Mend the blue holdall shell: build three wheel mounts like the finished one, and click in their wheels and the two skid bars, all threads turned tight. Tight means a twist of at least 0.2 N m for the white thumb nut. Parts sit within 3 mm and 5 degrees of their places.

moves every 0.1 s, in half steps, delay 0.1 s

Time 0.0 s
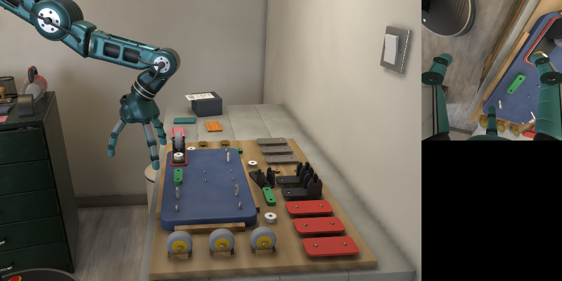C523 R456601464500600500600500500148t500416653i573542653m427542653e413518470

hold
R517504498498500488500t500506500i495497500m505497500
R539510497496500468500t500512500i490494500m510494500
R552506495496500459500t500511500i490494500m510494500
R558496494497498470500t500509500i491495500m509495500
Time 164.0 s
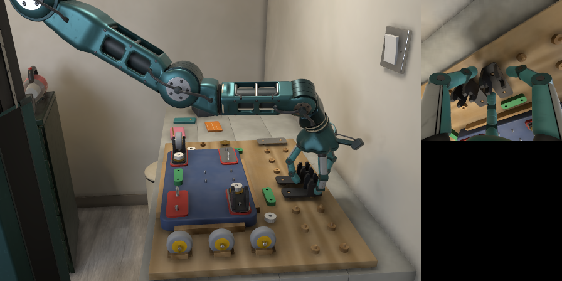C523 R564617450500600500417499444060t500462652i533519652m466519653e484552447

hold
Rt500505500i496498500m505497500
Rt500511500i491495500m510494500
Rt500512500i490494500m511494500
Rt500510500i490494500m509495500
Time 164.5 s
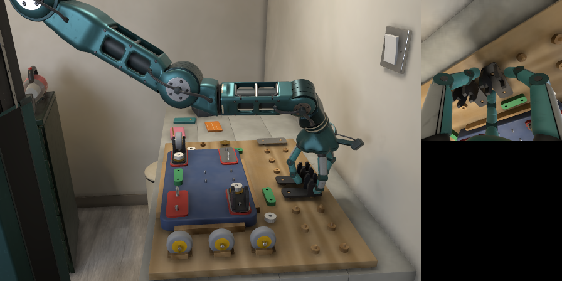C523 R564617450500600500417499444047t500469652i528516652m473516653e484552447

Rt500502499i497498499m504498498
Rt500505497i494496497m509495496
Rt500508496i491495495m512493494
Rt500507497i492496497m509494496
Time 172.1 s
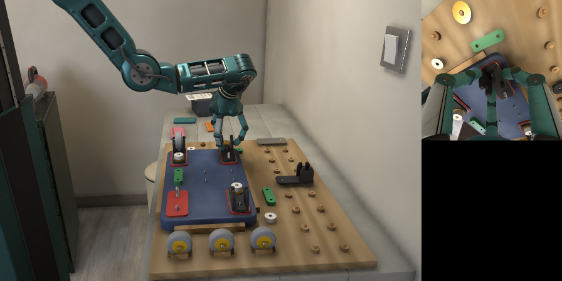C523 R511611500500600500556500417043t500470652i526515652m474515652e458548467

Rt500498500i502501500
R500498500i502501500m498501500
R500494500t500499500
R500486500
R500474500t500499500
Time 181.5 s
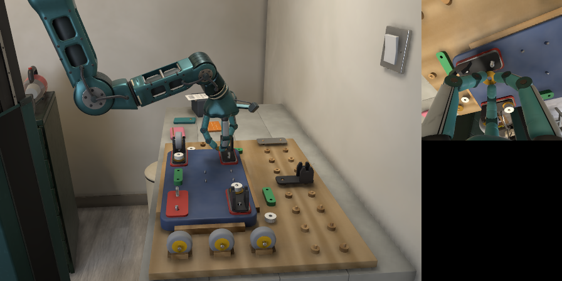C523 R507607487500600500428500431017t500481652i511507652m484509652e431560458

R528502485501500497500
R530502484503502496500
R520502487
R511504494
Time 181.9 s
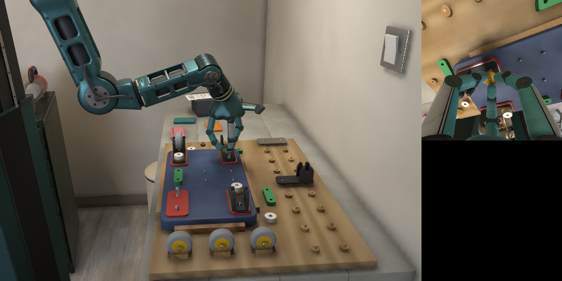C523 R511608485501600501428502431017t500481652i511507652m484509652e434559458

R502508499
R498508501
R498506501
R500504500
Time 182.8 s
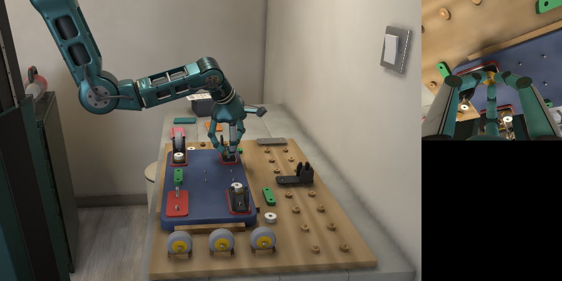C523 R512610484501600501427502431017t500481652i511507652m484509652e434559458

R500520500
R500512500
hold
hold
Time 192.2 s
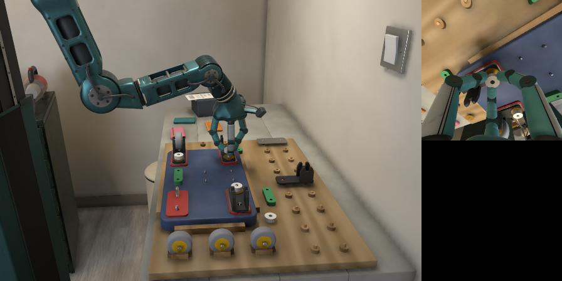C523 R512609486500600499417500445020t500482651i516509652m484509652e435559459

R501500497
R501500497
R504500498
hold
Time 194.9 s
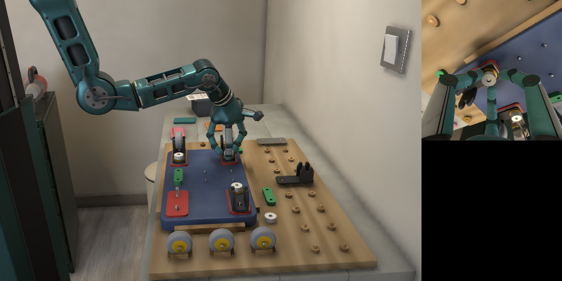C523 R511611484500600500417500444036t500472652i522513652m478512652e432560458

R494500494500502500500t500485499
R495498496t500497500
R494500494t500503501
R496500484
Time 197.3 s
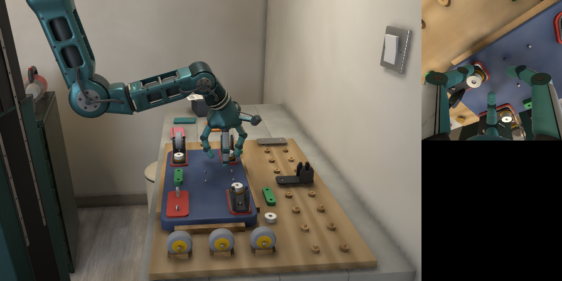C523 R508612477500600500416500445064t500456653i533519652m467519652e429560456

R471500493
R466502505t500507499
R468500517t500507499
R471502531t500507499
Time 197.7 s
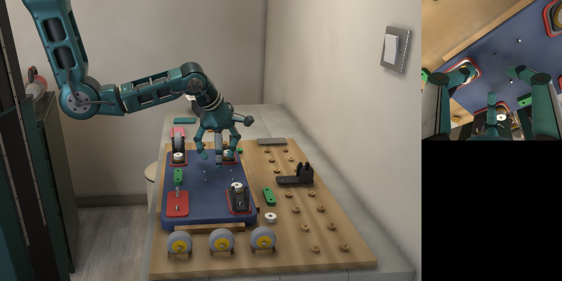C523 R504612475501600499416500446061t500460653i533519652m467519652e424561455

R482500542
R502500542t500497501
R519502535t500495501
R531502520t500493502
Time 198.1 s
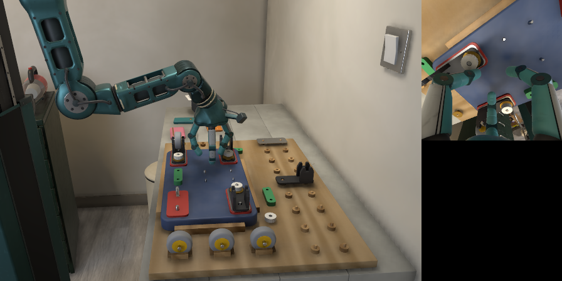C523 R500612483500600499416500445055t500469651i533519652m467519652e422561455

R537500505t500490502
R536500492t500489503
R535500481t500489502
R527500470t500493501
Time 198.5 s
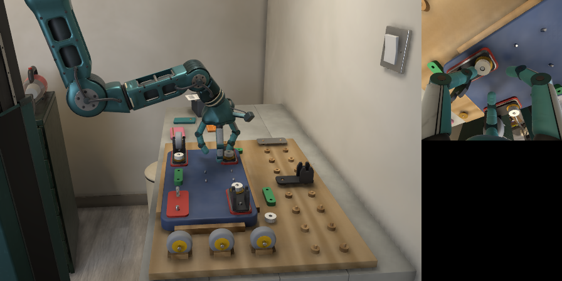C523 R506612484500600500417500444061t500460653i533519652m467519652e427561457

R514500467t500498500
R499500469t500502500
R487500475t500505499
R475500484500500500500
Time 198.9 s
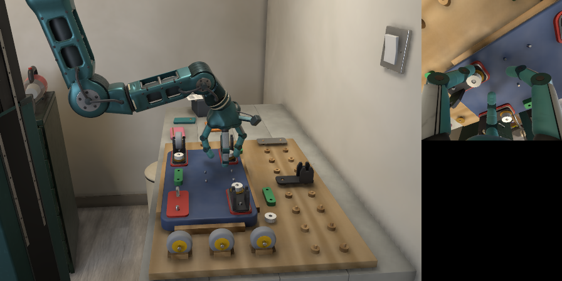C523 R508612478500600500416500445063t500457653i533519652m467519652e429560456

R471500493t500504499
R466502505t500506499
R467500515t500506499
R471502531t500506499
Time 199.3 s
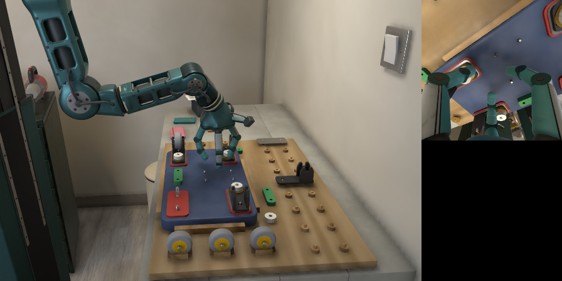C523 R504612475501600499416500446061t500459653i533519652m467519652e424561455

R483500544t500502500
R500500543
R518502533t500495501
R531502520t500493502
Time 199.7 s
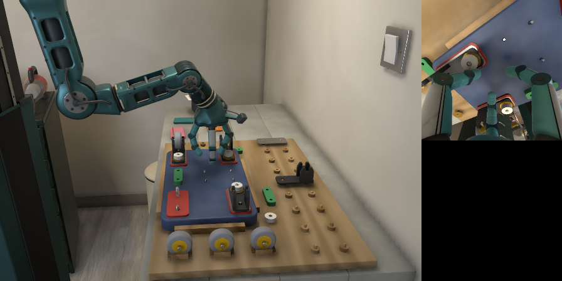C523 R500612483500600500416500446055t500469651i533519652m467519652e422561455

R538502507t500490502
R537500493t500488503
R536500483t500487503
R527500479t500490502
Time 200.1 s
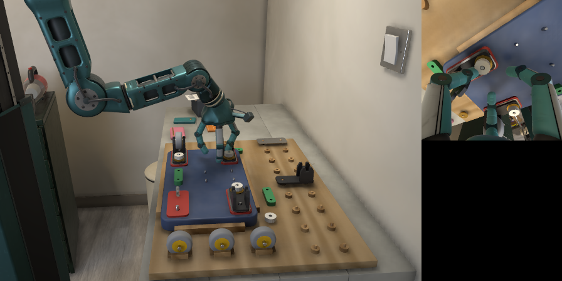C523 R505612485500600500417500444060t500461653i533519652m467519652e427561457

Rt500497500
Rt500502499
Rt500505499
Rt500505499
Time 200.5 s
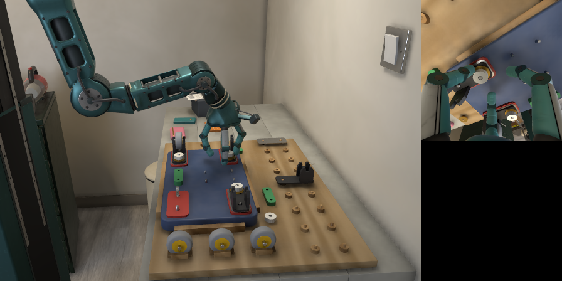C523 R508612482500600500416500445063t500457653i533519652m467519652e429560457

hold
R499502503t500504500
R499502503t500504500
Rt500504500
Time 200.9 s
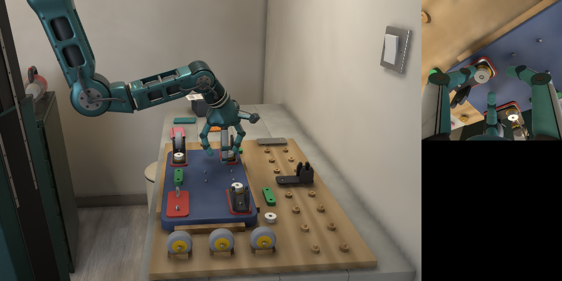C523 R508612483500600500416500445061t500460653i533519652m467519652e429560457

hold
hold
R501500488t500504499
R501502477
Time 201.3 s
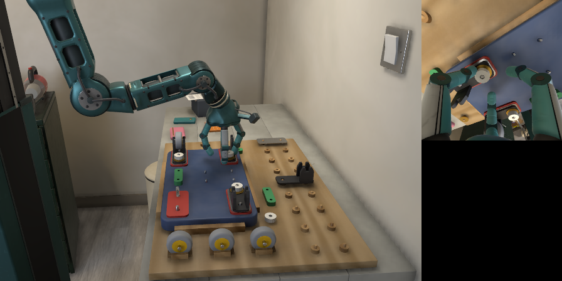C523 R508612483500600500416500445061t500461653i533519652m467519652e429560457

R495502471
R487502471
R475500475t500506498
R466500487t500508498
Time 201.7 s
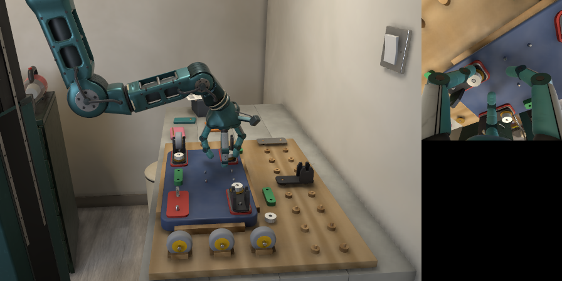C523 R508612478501600500416500445062t500458653i533519652m467519652e428560456

R462502502
R464502517t500507499
R470502532
R487500539
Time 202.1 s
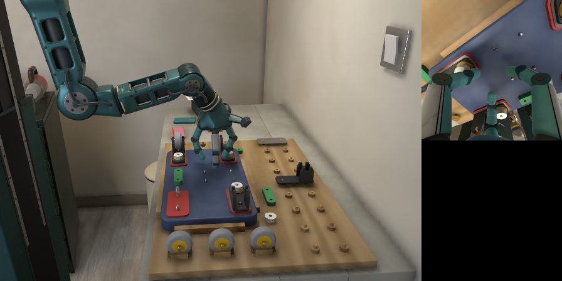C523 R501612477500600500416500446056t500468651i533519652m467519652e423561455

R504500537t500496501
R519502531t500494501
R529500516t500493502
R535500506t500490502
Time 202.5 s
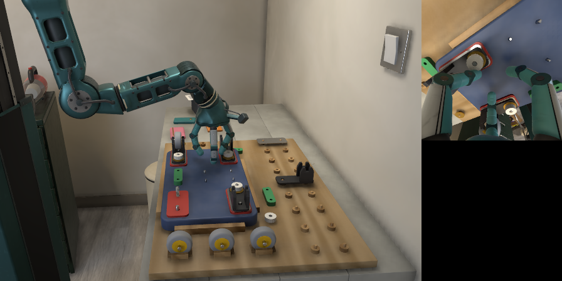C523 R501613484500600500416499445054t500470650i533519652m467519652e423561456

R536498492t500489503
R533500482t500490502
R523500472t500494501
R512500468
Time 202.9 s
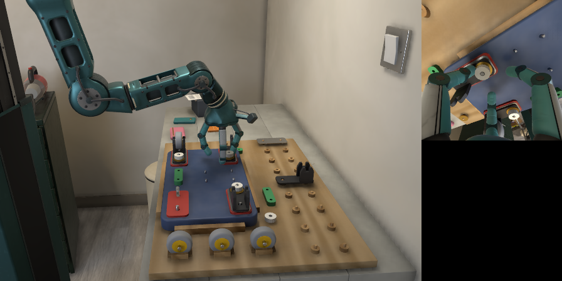C523 R507613483500600500417500445063t500458653i533519652m467519652e429560457

R497500470t500502500
R487500475t500504499
R477500483t500505499
R470500491t500507499
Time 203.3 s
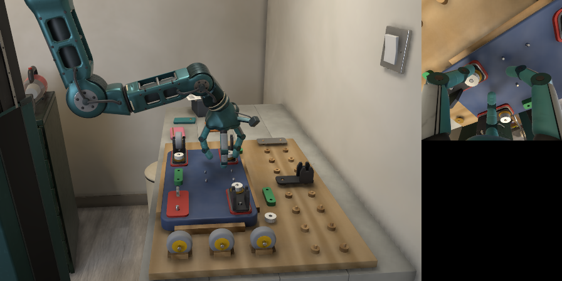C523 R507612477500600500416500445064t500456653i533519652m467519652e428561456

R465500503t500509499
R463500515t500509499
R468502533t500509498
R477502546
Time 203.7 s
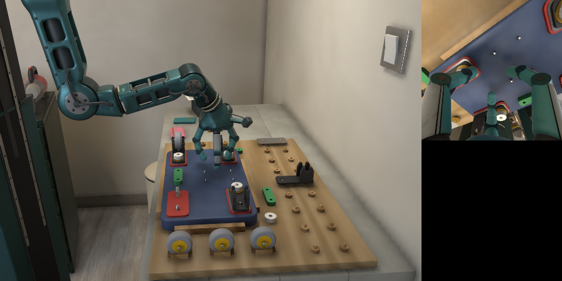C523 R502612476500600500415500447057t500466652i533519652m467519652e423561455

R500500543t500498500
R518502533t500495501
R530502518t500494501
R535500502t500492502
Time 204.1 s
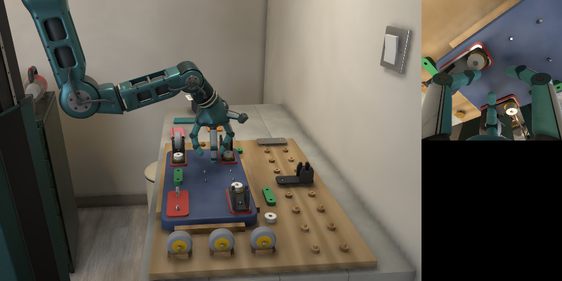C523 R501613485500600500416500445055t500469650i533519652m467519652e423561456

R534500491t500492502
R530498484t500492502
R519500485t500496501
hold
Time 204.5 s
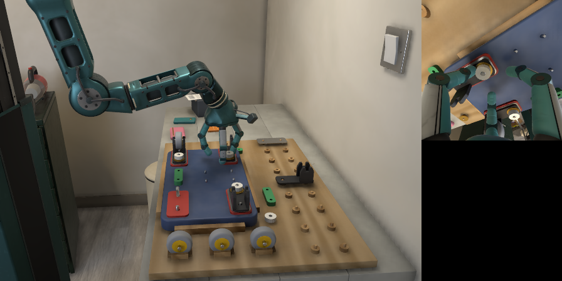C523 R507613484500600500417500445062t500459653i533519652m467519652e429560457

Rt500501500
Rt500503500
hold
Rt500503499
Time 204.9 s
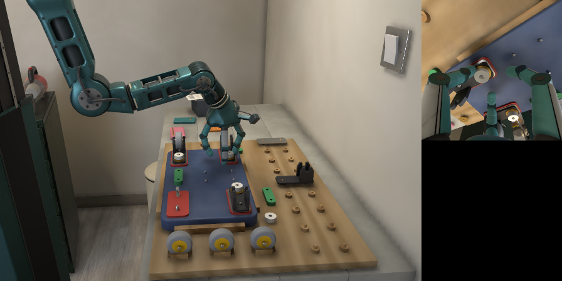C523 R508612483500600500416500445062t500459653i533519652m467519652e429560457

R501500493
R502500483t500503499
R498500476
R489500472
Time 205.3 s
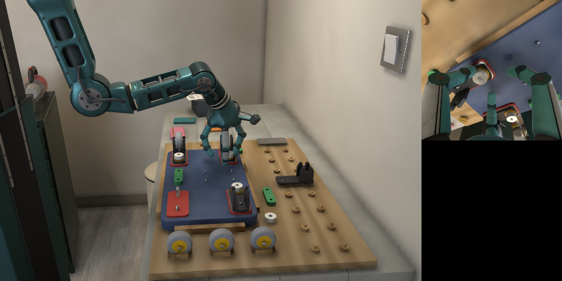C523 R509613481500600500416500445062t500459653i533519652m467519652e429560457

R481500474t500505499
R472502481t500507499
R463502495t500509499
R462500509
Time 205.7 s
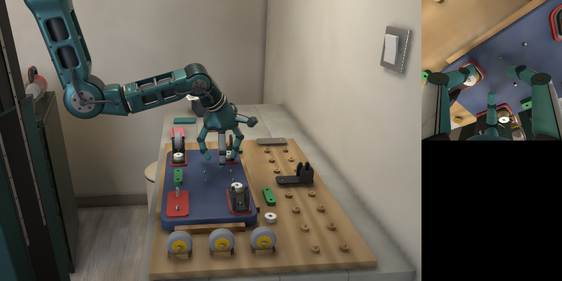C523 R506613476501600500416500446063t500458653i533519652m467519652e426561455

R464498517t500509498
R470496516t500504499
R485488506t500499500
R497478499t500496501
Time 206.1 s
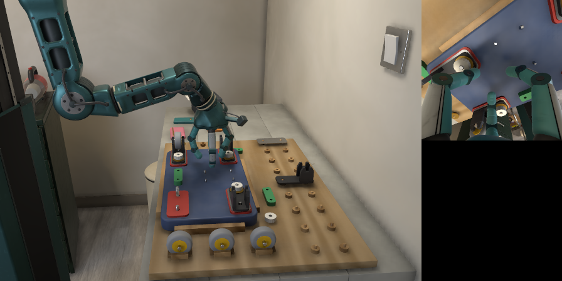C523 R499612478500600500416500445056t500467651i533519652m467519652e421561455

R517476507t500495501
R545482524
R559492538
R563500541
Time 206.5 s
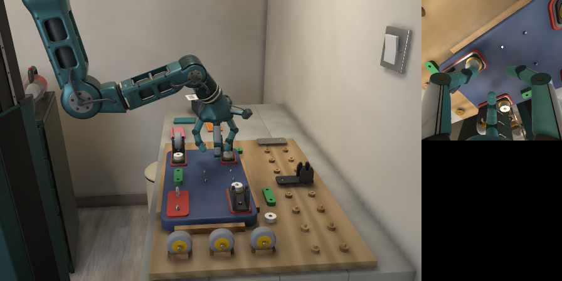C523 R505608481500600500416500445059t500462652i533519652m467519652e425561456

R547502532
R522500515
hold
hold
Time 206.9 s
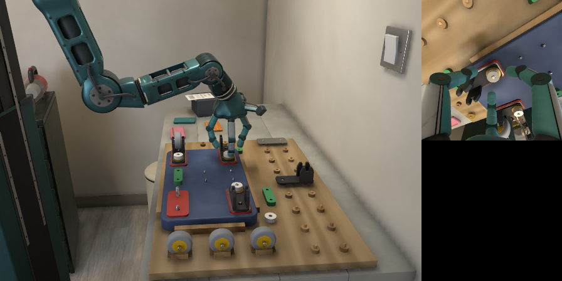C523 R513608486499600499416499445060t500462652i533519652m467519652e435559459

hold
hold
hold
R502502499
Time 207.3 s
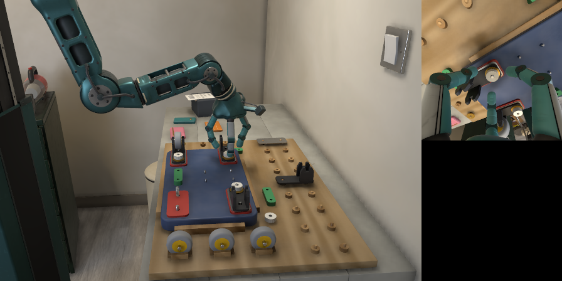C523 R512608486500600500416500445060t500462652i533519652m467519652e435559459

hold
hold
hold
hold
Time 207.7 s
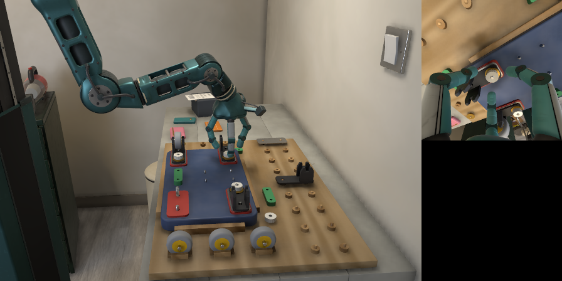C523 R512608486500600500416500445060t500462652i533519652m467519652e435559459

R501506502500486500500t500505500i495497500m505497500
R500512500500472500500t500511500i491495500m510494500
R500514500500464500500t500512500i490494500m510494500
R498514501500464500500t500512500i490494500m511494500
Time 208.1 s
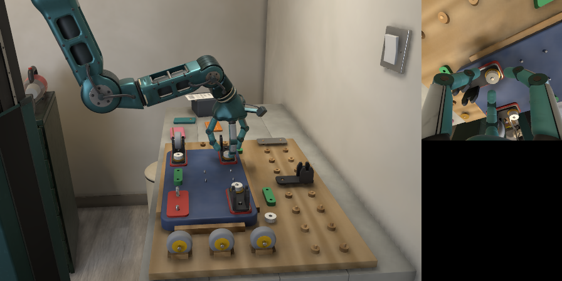C523 R512610486500600500424500435046t500470652i527516652m473516653e435559459

R500514500500464500500t500512500i490494500m511494500
R500514500500468500500t500502499i497498499m504498499
R500508500500480500500t500512495i485491493m515491492
Rt500519489i475486484m525485483
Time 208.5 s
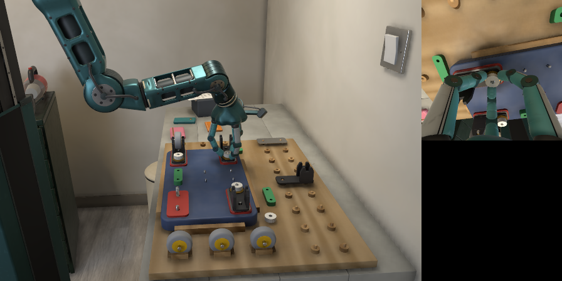C523 R512613486500600499442500419025t500480652i518511652m482510652e437558458

R500500500t500521489i473485483m527484482
Rt500517492i477487486m524486485
Rt500516492
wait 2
R498500501500502500500
R498500501500516500500
